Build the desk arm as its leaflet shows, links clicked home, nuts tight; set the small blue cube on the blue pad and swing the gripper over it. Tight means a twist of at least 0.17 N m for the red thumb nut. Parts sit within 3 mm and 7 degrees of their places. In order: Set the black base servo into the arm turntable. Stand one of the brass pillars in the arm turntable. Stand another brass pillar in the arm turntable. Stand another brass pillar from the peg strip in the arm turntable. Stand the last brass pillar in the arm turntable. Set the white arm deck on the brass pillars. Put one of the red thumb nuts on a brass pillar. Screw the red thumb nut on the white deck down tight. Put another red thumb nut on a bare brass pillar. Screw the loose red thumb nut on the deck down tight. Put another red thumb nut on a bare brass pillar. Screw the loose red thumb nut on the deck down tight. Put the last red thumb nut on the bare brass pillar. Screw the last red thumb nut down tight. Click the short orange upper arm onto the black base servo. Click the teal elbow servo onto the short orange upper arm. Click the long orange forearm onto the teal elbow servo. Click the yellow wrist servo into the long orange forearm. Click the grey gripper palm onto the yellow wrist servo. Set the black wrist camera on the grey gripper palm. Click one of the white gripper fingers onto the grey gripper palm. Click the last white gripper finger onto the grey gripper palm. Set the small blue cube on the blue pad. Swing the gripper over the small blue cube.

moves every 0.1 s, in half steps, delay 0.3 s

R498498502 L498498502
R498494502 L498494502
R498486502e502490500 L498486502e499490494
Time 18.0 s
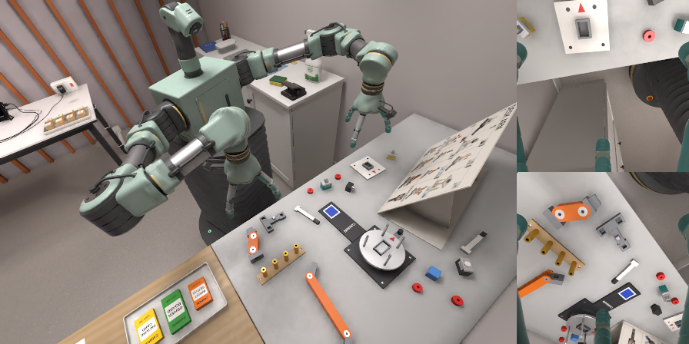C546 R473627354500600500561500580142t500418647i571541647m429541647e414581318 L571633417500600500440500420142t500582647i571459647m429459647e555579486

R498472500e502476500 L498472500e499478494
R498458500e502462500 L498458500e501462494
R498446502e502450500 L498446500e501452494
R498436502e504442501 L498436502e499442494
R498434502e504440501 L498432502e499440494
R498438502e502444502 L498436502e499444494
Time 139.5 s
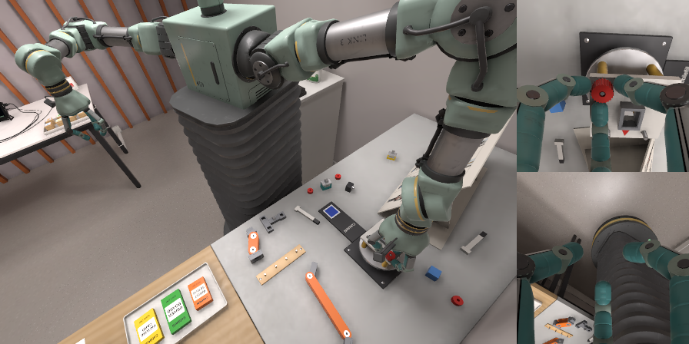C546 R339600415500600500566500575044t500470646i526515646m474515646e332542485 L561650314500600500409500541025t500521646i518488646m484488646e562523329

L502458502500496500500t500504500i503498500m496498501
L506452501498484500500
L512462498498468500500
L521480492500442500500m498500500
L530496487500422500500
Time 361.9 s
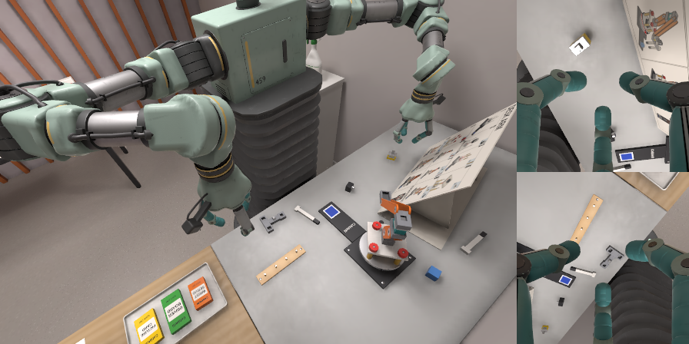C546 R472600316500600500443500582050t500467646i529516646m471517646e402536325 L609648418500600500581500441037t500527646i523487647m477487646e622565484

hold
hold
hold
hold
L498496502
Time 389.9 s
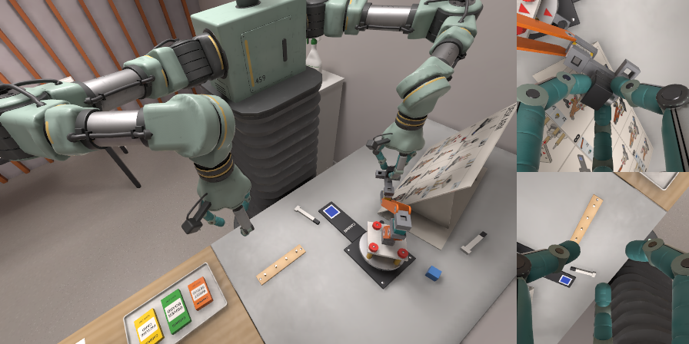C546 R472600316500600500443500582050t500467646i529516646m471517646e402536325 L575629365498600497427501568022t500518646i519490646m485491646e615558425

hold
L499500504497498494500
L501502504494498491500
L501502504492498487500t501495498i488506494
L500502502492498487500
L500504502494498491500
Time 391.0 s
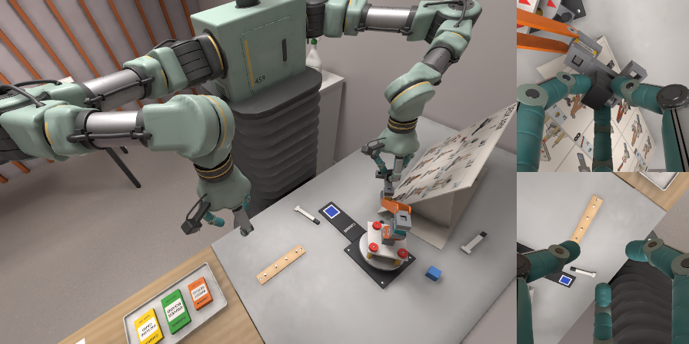C546 R472600316500600500443500582050t500467646i529516646m471517646e402535325 L575631365507599492426511567022t500518646i518490646m484490646e614558424

L500508502500500498500t501495498i488506494m507502497
Lt501496498
Lt501495498i487507494m509503496
Lt501494497i486508493m511504495
Lt501492497i485508493m512505495
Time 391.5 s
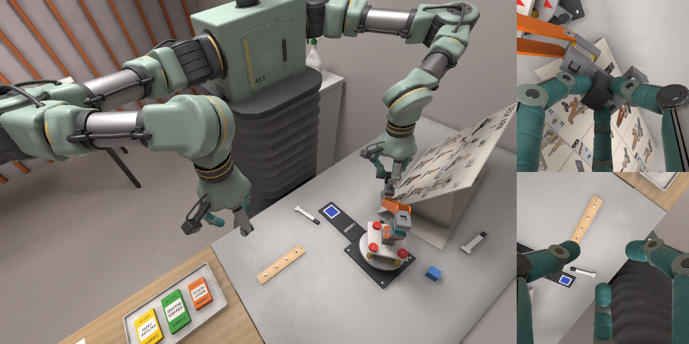C546 R472600316500600500443500582050t500467646i529516646m471517646e402535325 L575634365508599492427511567022t500517646i518490645m484490646e614560423

Lt501494498i488506495m509503496
Lt500498500i496502499m503501499
Lt500501500i501500500m499500500
Lt500503500i502499500m498499500
Lt500504500i502499500m497498500
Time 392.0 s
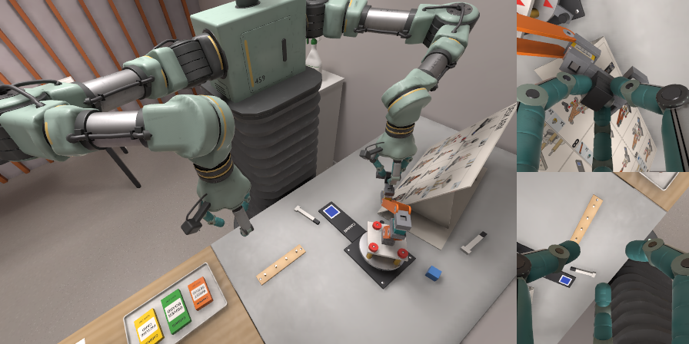C546 R472600316500600500443500582050t500467646i529516646m471517646e402535325 L575634365508599492427511567022t500517646i518490646m484490646e614560423

Lt500505500i503498500m496498500
Lt500506500i504497500m495498500
hold
Lt500503500i501500500
Lt500502501
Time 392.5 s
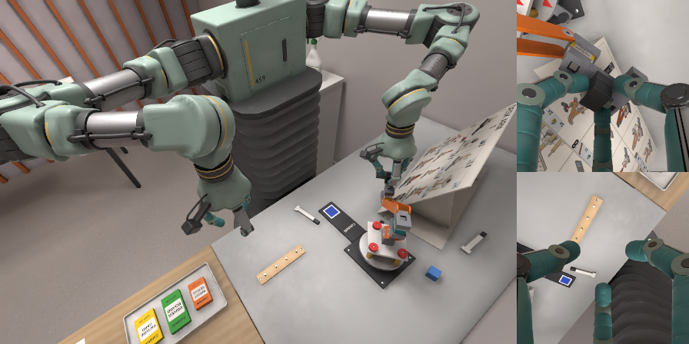C546 R472600316500600500443500582050t500467646i529516646m471517646e402535325 L575635365508599492427511567031t500522646i521488646m480488646e614560424

R503500506t500503500i497499500m503498500 L501494504
R515514514t500509500i492496500m504498500 L499478504i500500501
R529532525500496500500t500504500i497498500m504498500 L497458509500502500500
R550556540500494500500t500504500i497498500m504498500 L505442517502516500500
R566574554500492500500t500503500i497498500m504498500 L513438528504536499500
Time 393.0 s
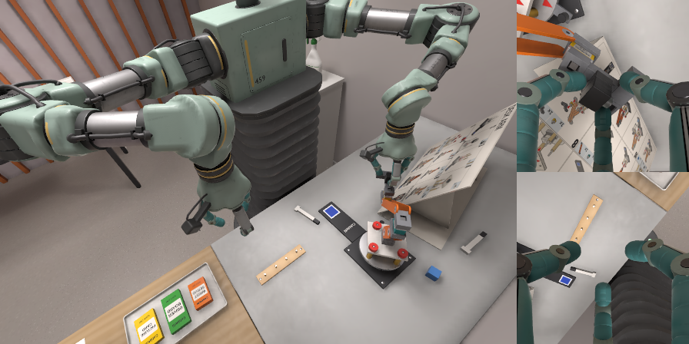C546 R473601316500600500443500582044t500471646i526515646m473516646e403536325 L575634365508599492427511567037t500527647i523487646m477487646e614560424

R580592563500490500500m504498500 L529444542506562497500
R589600570500490498500t500504499i494496498m506496498 L540452554508584497500
R592606573500490498500t500500501i499499500m501499500 L547460563510598496500e531500572
R592606575500490498500t500506498i492496497m508495497e629564470 L550460564510604496500e529506574
R592608573500488500500t500499501i502501501m499501501 L550462564510606496500
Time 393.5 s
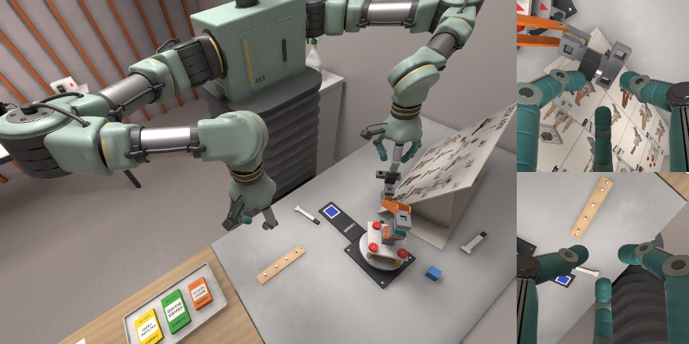C546 R486617327499600500439500579032t500476646i521512646m480512646e419542318 L579622371507599492451510587038t500527647i524487647m477487646e617552431

R591606571500488498500m498501501 L550460564510606496500
R591608571500490498500i504502502 L548462565510604496500
R590608572500490498500 L548462565508604499500
R583600567500490498500 L547462563508606499500
R573590560500490498500 L547462563508606499500
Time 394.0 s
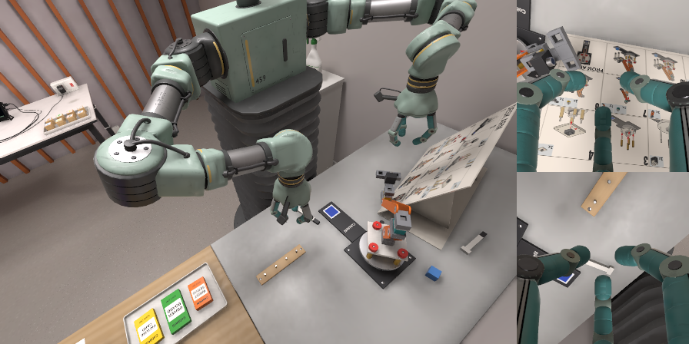C546 R507641343499600500432500574031t500477647i520511646m480512646e447558314 L589614385504600495527504596038t500527647i524487647m477487646e623553449

R559570549 L547460563506606499500
R543550535500496498500 L545460563506606499500
R522526521 L545460561504604499500
R508510509 L542464558504600499500
L537468548504584499500
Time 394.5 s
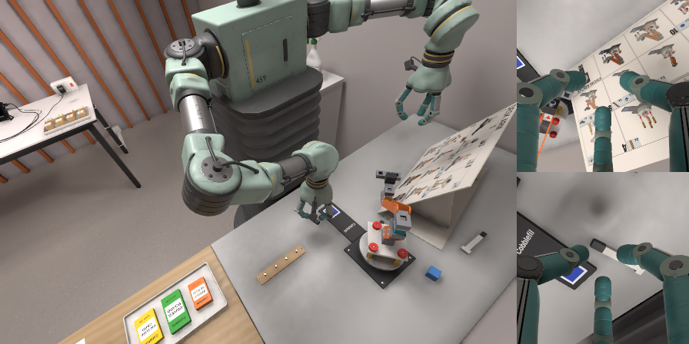C546 R522660355499600500428500570032t500476647i521512646m480512646e468574319 L600606399501600497587500549038t500527647i524487647m477487646e625552466

L527476538504564499500
L514484522504538499500
L506492509502518500500
hold
hold
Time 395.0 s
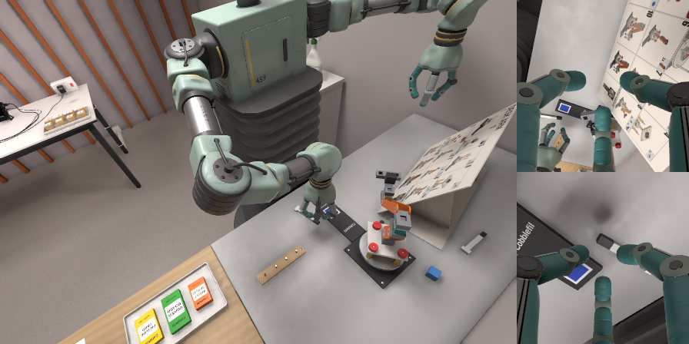C546 R523662356500600500428500569032t500476647i521512646m480512646e469575320 L608600409500600499600500493038t500527647i524487647m477487646e624552477

hold
hold
hold
R496498499 L494496501
R493498497 L492496499
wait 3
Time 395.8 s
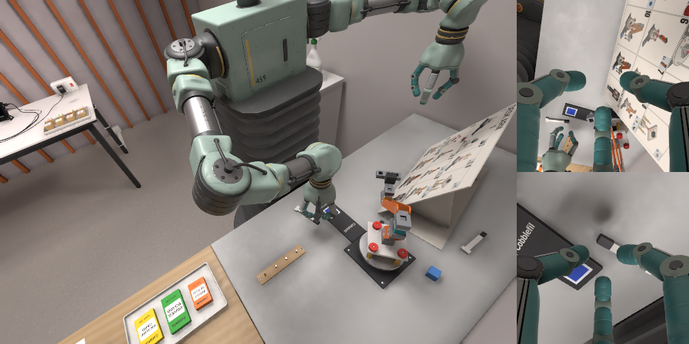C546 R523662356500600500428500569032t500476647i521512646m480512646e469575320 L608600409500600500600500491038t500527647i524487647m477487646e624552477

hold
R499518504
R501536506
R499554506
R499556504
R498554502498500500500
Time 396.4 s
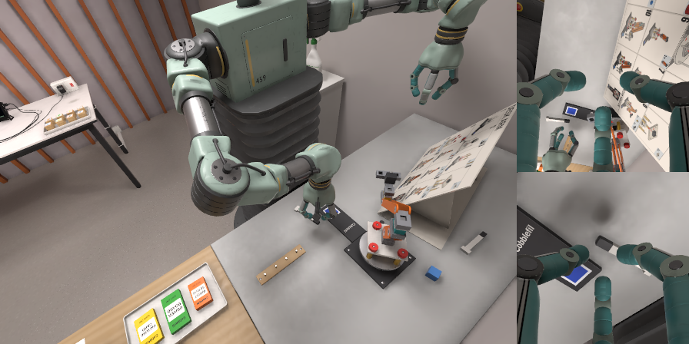C546 R523663356500600500428500569032t500476647i521512646m480512646e469577321 L607600409500600500600500491038t500527647i524487647m477487646e624552477

R496546503t500505500i497498500m503498500
R498528502i496498500m504498500
R498512500t500506500i496498500m504498500
Rt500505500i496498500m503498500
Rt500505500i496498500m503498500
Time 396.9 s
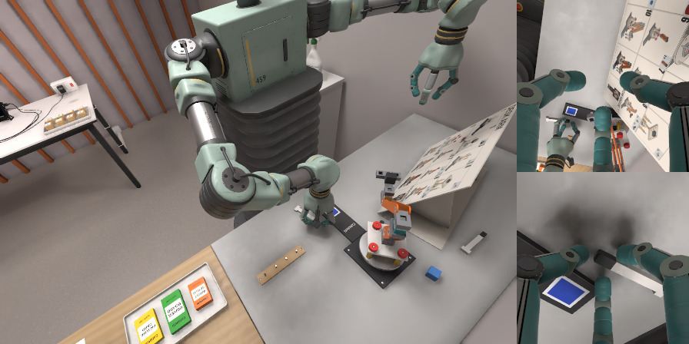C546 R523675356499600499428500569028t500479647i520511647m481511646e470585323 L607600409500600500600500491038t500527647i524487647m477487646e624552477

Rt500505500i496498500m503498500
Rt500505500i496498500m503498500
Rt500505500i496498500m503498500
Rt500505500i496497500m503498500
Rt500502499i498498499m502498499
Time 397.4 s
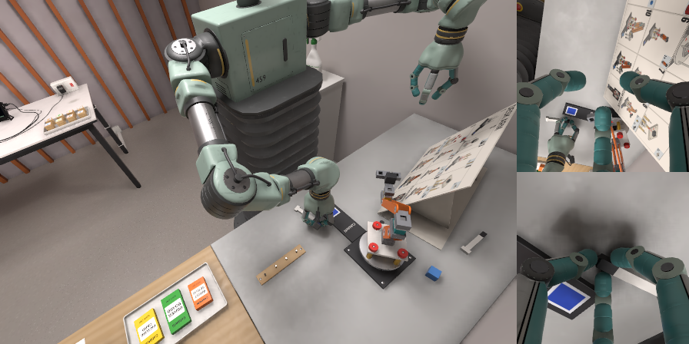C546 R524675356500600499428501569015t500486647i514508646m486509646e470585324 L607600409500600500600500491038t500527647i524487647m477487646e624552477

Rt500505496i492495495m508495495
Rt500510494i487492492m514493492
Rt500511494i486492492m514493492
Rt500510495i487493492
hold
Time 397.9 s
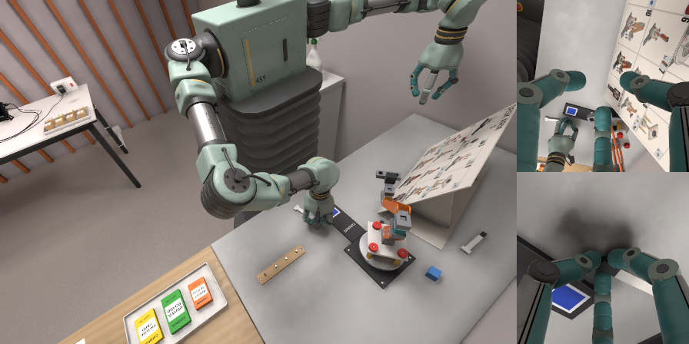C546 R523675356500600499428501569009t500490646i512506646m488507646e470585324 L607600409500600500600500491038t500527647i524487647m477487646e624552477

hold
R496480503 L483500487495508505500t500498499i498501499
R498460502502504500500e500472490 L469506471490516512500t500495499i494504498m505503499
R508442497505516495500 L449512450483528519500t500496500i497502500m502501501
R519438493512532488500i486494493 L436516434478536524500t500498499i497501499m502501499e501548461
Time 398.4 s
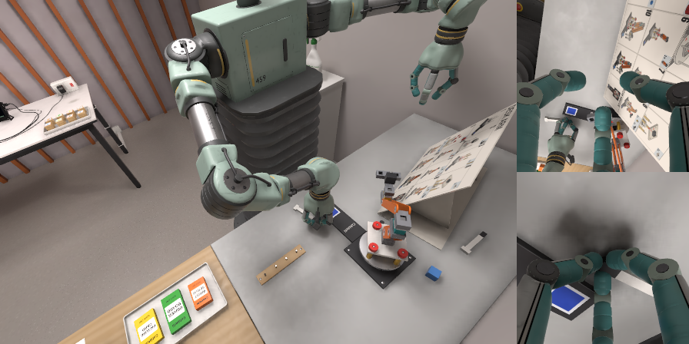C546 R523675356500600499428501569008t500491645i511506645m488506645e470585324 L607600409500600500600500491038t500527647i524487647m477487646e624552477

R535444492521556480500 L419522419470546527500t500494498i492504497m507504497
R548448494528576475500 L409526408465550530500t500500501i500500501m501500500
R550442508538588475500 L404526403459552531500t500501501
R544436519545592476500 L404526401456552530500i504498502
R529434513552592481500e428540508 L404528401452550527500
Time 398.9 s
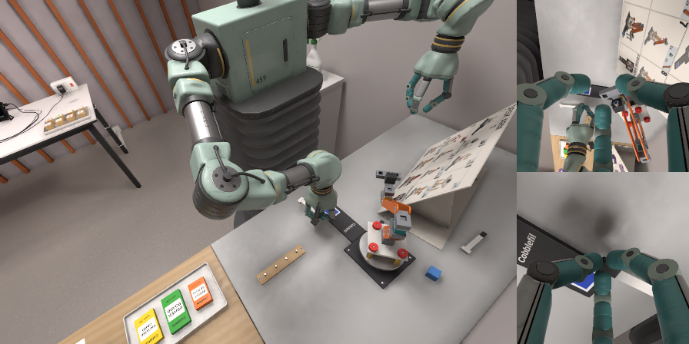C546 R528664356508599506445499584008t500491645i511506646m488506645e463583321 L595604396483598487593512466023t500520645i516490645m483490644e624562468

R511438496556590484500e415538511 L404528403450548525500
R494444477563588487500t500508496i486494492m514494493 L411524410451542523500
R486448464565584489500 L422522422454536518500
R490450455567582490500 L439518440464526512500e461580462
R500452451566576493500 L456512455473518509500
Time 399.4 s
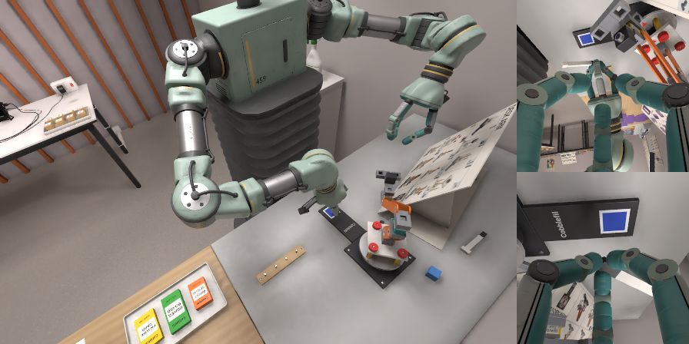C546 R536651357533590527508469595008t500491645i511506646m488506645e447591322 L574610373455583468570511429029t500523646i520489647m481489646e619581456

R513460457558562494500 L476506476483510507500
R520472464544544496500 L488502490
R519482479526524500500
R511490492512510500500
Rm515495492
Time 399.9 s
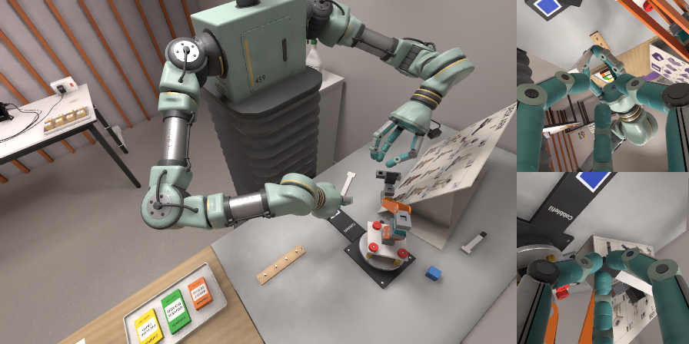C546 R537641348557572540549431553008t500491645i511506646m488507646e433598327 L563613362442571460556500417029t500523646i520489647m481489646e614593451

hold
hold
hold
hold
R501498504 L501498504
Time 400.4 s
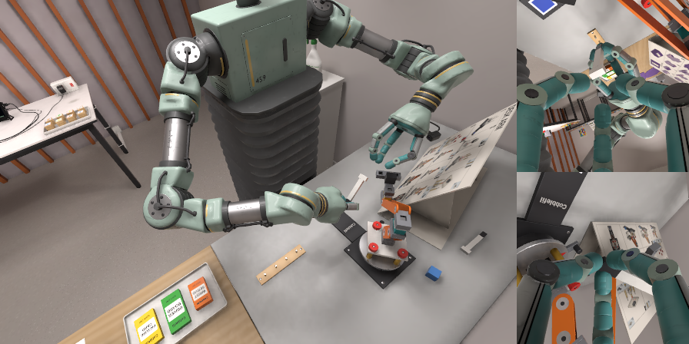C546 R539640346560568542553427543008t500491645i511507646m488507646e433599327 L563613361442570459556499417029t500523646i520489647m481489646e613593451

hold
Ri485495492
hold
R498498502
hold
L496500501500500498500
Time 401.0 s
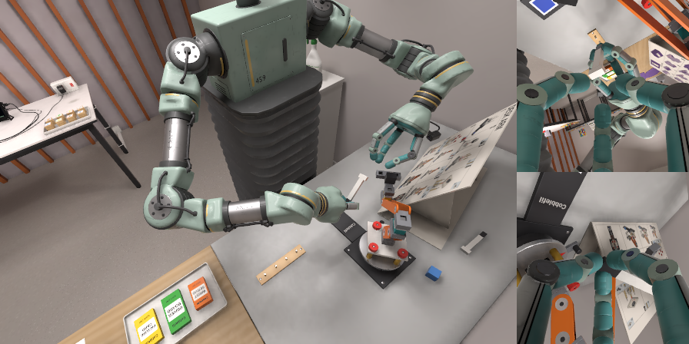C546 R539640346560568542553427544008t500491645i511507646m488507646e433599327 L563613362442570459556499417029t500523646i520489647m481489646e614593451

L485508496499496494500
L470520493501494492500
L461530488500494490500
L461534486501494492500
L465534484
L473530484t500496500i496502500m502502500
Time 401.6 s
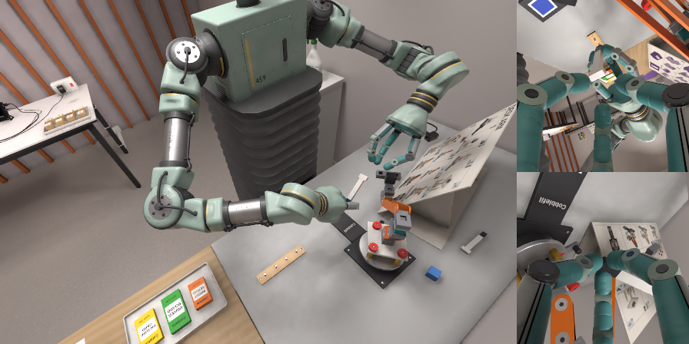C546 R539640346560568542553427544008t500491645i511507646m488507646e433599327 L561616361445572458558498419029t500523646i520489647m481489646e612595449

L482520489i495503500m503502500
Lt500496500
Lt500496500i495503499m504502500
Rt500507497i484495491m516494491 Lt500496501i495503500
Lt500496500m503502500
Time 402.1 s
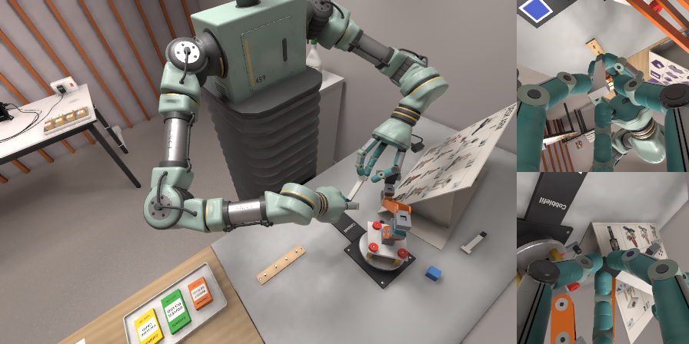C546 R539640346560568542553427544008t500491645i511507646m488507646e433599327 L555623357448574457560496420023t500519646i516491647m482490646e609599446

Lt500495500i496502500m504502500
Lt500494500i495503500
Lt500495500i495503500m504502500
Lt500498498i495503497m504502498
Lt500494496i490506493m510506494
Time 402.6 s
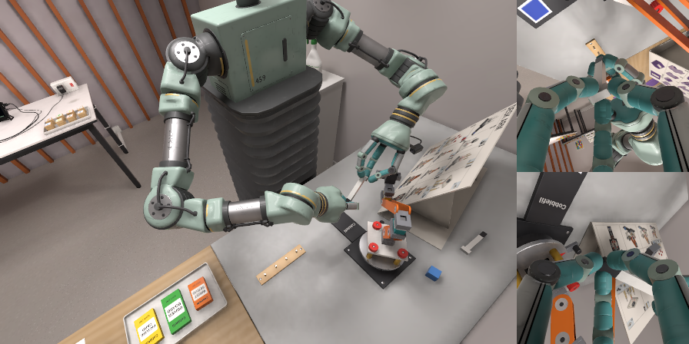C546 R539640346560568542553427544008t500491646i511507646m488507646e433599327 L555623357448574457560496420011t500513647i511494647m487492647e609599446

Lt500490493i485508489m515509490
Lt500489494
Lm514507492
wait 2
Rt500503498i492497496m508497496 Li486506491
Rt500499500i499500500m501500500
Rt500498500i501501500m499501500
Rt500497500i502501500m498501500
Rt500496500i503502499m497502499
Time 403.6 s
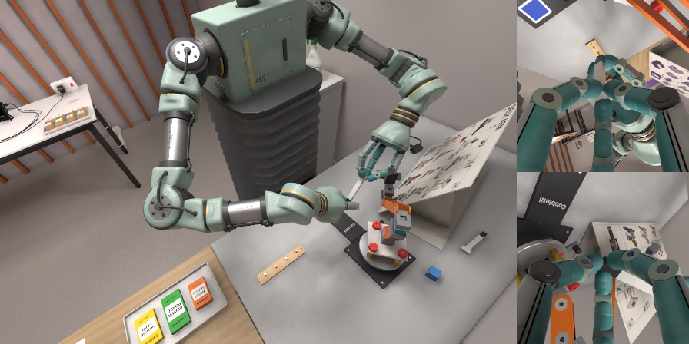C546 R539640346560568542553427544009t500491646i512508646m488508646e433599327 L555623357448574457560496420007t500511646i509496646m488494646e609599446

Rt500492501i506503500m494503500
Rt500492500
Rt500494501i503501501m498501501
hold
hold
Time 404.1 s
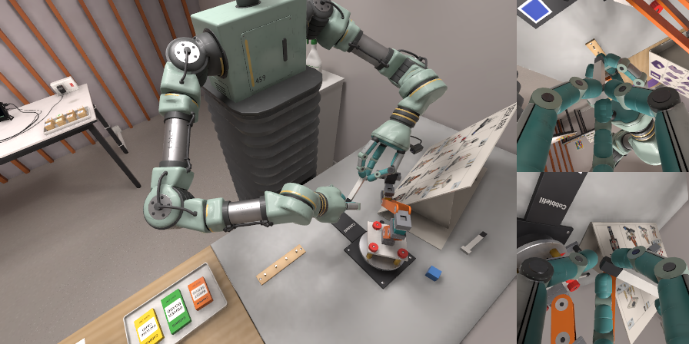C546 R539640346560568542553427544024t500482646i517511646m482511646e433599327 L555623357448574457560496420007t500511646i509496646m488494646e609599446

R491490497 L500492512499504494500t500491495i485505492
R480474489 L505486532499512484500
R459456477494496501500 L514474556501526469500
R437440466486488500500 L522462581502540453500
R414432458470472503500 L537450583506554440500
R395428455450454505500 L553442572511564433500
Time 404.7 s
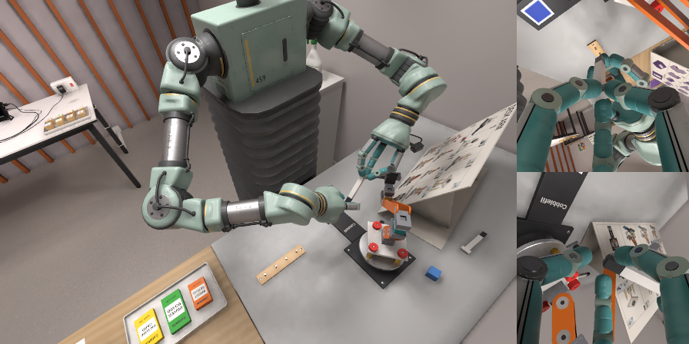C546 R537638345560568542553427544026t500479647i518511647m482511647e431597326 L556622360450576459556493418007t500510645i509495646m488493646e611596447

R382428453437436509500 L572438540517572432500
R376428450431426512500 L588438505521576433500
R374428451434420515500 L591450474524574441500
R374428451440418516500 L586470457524564451500
R374428451445414522500 L564496461521546466500
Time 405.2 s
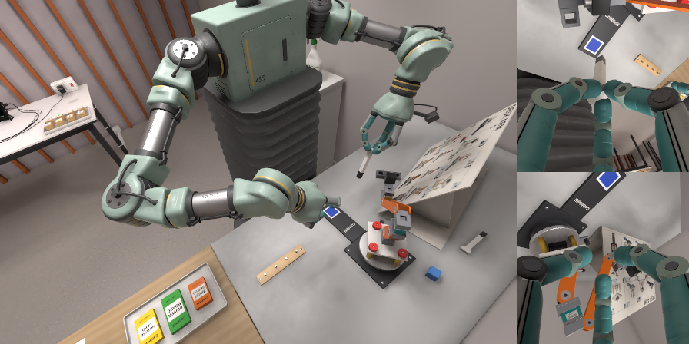C546 R517624335547582534536447577026t500479647i518511647m482511647e418577321 L567612375476595481510483402007t500510645i509495646m488493646e619572440

R374428453450412525500 L538522475
R381432456456414528500 L515532493
R392438460462420529500 L504524501500502498500t500492496m515507492
R409448467470432525500
R431458475479448522500
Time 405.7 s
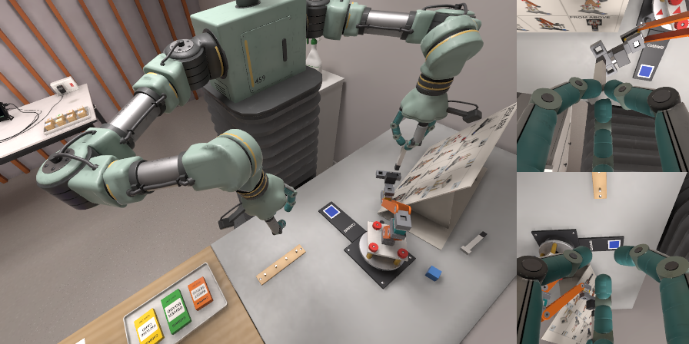C546 R489609323520597515483489598026t500479647i518511647m482511647e407556321 L582610368500600500471500404007t500510645i509495646m488493646e616565429

R455472483486466515500 L498498502
R476484492493482509500
R491494497
hold
hold
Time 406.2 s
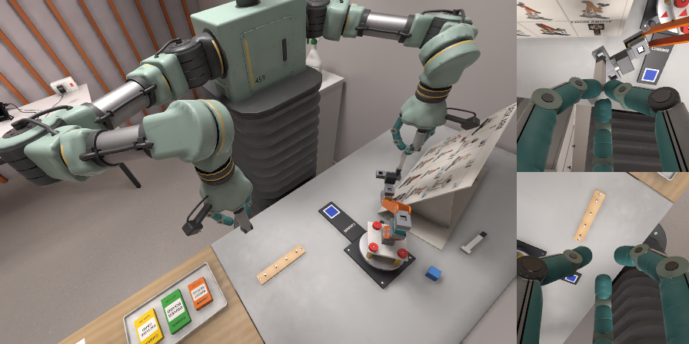C546 R472600316501600501445500583026t500479647i518511647m482511647e401547324 L582612368501600500470500404007t500510645i509495646m488493646e615566429

hold
hold
hold
R503496504 L503496504i484505491m515507491e498510498
hold
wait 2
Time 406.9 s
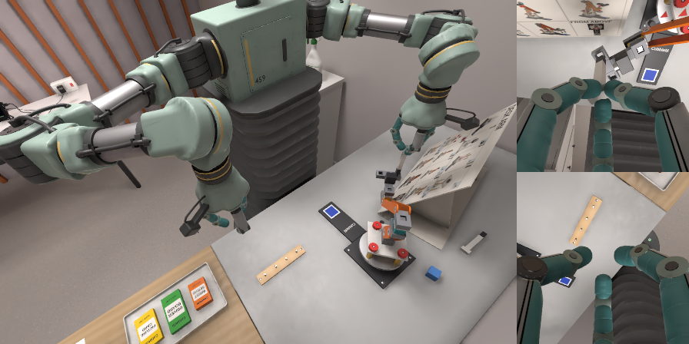C546 R471600315500600500443500582026t500479647i518511647m482511647e402547324 L582612368501600500471500404007t500510645i509495646m488493646e615566429

hold
L498502502500502500500
L498506502502502500500
L498512502
L501516504
L501530504
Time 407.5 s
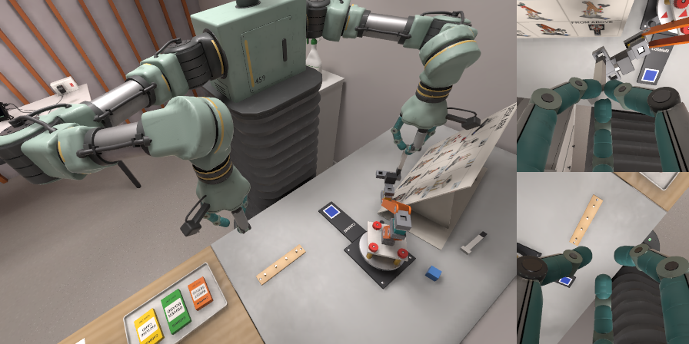C546 R472600316500600500443500582026t500479647i518511647m482511647e402547324 L582612368501600500470500405007t500510645i509495646m488493646e615567429

L501542504
L499554504
L500556502
L500556502
L500556502m516507490
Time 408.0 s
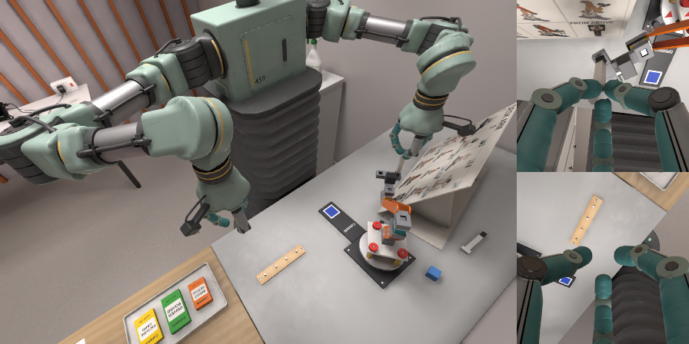C546 R472600315500600500443500582026t500479647i518511647m482511647e402547324 L582618368501600501470501405007t500510645i509495646m488493646e614573429

L498556502
L498554502
L499542504
L501528504
L501514504
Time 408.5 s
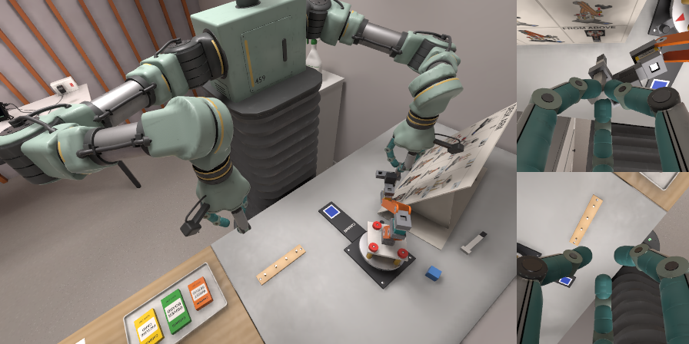C546 R472600315500600500443500582026t500479647i518511647m482511647e402547324 L582631368501600501470501405007t500510645i509495646m488493645e612583431

hold
Lt500493497i484504491m515506492
hold
hold
L501514504t500484491i475509483m525511483
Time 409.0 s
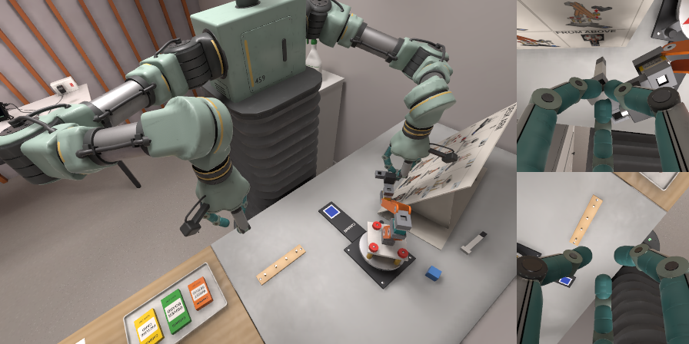C546 R472600316500600500443500582026t500479647i518511647m482511647e402547324 L582636368501600501470501405006t500510645i509495646m488494645e611586431

L501524506t500475483i465516469m535517470
L501532506t500473481i464517466m537519466
L501536508t500475482i464517466e487536506
L501534508t500473480i466520467m534520469
L501526508t500474481
L501508508
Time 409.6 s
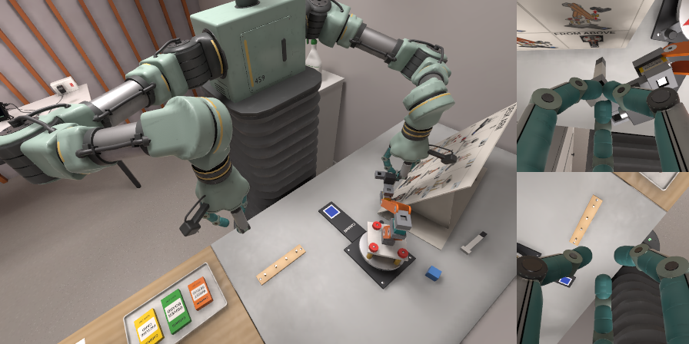C546 R471600316500600500443500582026t500479647i518511647m482511647e402547324 L582638368501600500470500405004t500508644i508495645m489494644e610588432

L501490508
L501484508
L501484508
L501486508
hold
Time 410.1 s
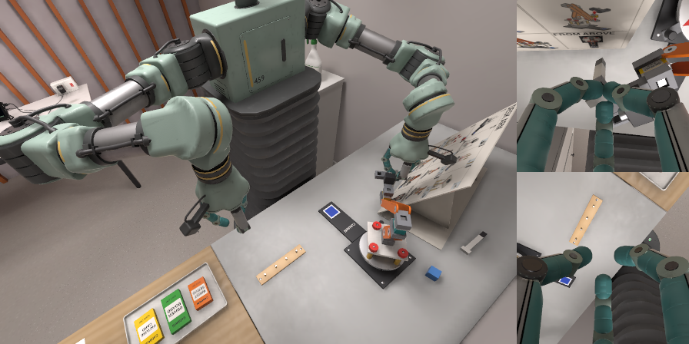C546 R472600315500600500443500582026t500479647i518511647m482511647e402547324 L582637368501600501470501405003t500508644i508497644m489496644e610587431

L501490508
hold
Lm535516470
Lt500479486i472514477m528513479
Lt500493496i489505494m510505494
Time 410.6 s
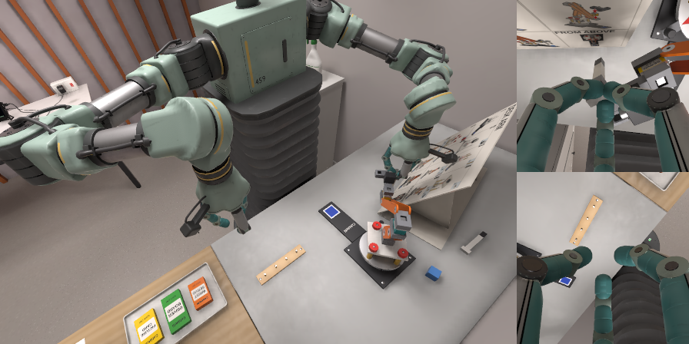C546 R472600315500600500443500582026t500479647i518511647m482511647e402547324 L582636368501600501470501405003t500508644i508497644m489497644e611586431

Lt500501500i501500500m499500500
Lt500502500i501499500m499499500
Lt500502499i502498499m498498499
Lt500502499i502498499m498498499
Lm498498500
Lm499499500
L500494502m501500500
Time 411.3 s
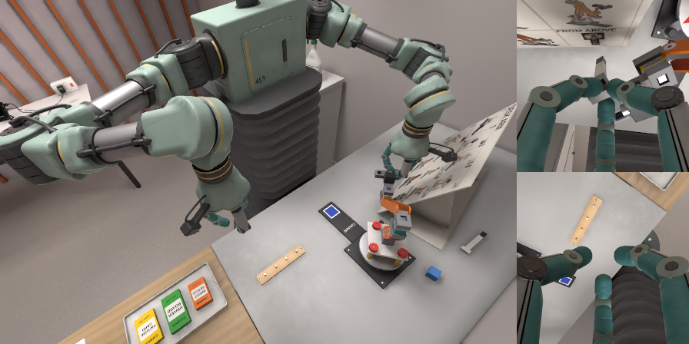C546 R472600316500600500443500582026t500479647i518511647m482511647e402547324 L582635368501600501470501405010t500513645i511496645m486496644e611586431

L500478502
L500458502t500501500i502498500
L499430504t500503501i503497501m499498501
L494416511t500504502i504496502m498497502
L474436539m498497502
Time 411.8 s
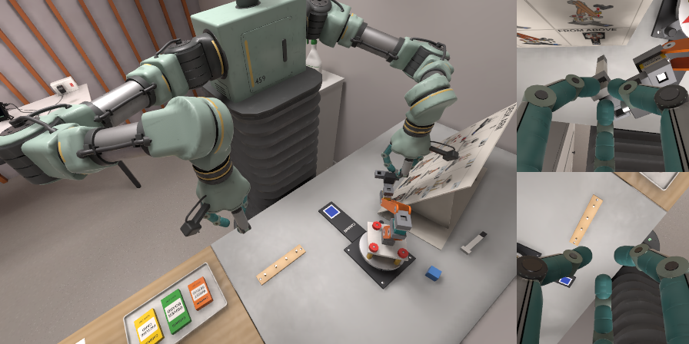C546 R472600315500600500443500582026t500479647i518511647m482511647e402547324 L582632368501600501470501405013t500514644i512495644m486495644e612583431

L453472571t500502501m499497501
L436508600t500502501m499498501
L432524609e511520541
L435528605t500501500e506526535
L443526593
